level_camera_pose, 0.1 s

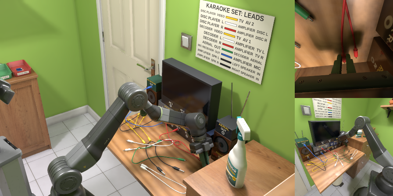R 280 991 1083, 24 90 -36, 84 0 54, 11. Base. Camera 1822, 0 49 87, 100 1 0
R570748521524590464584500554011 B500500500

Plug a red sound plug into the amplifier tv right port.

R564741520530590469572500570000
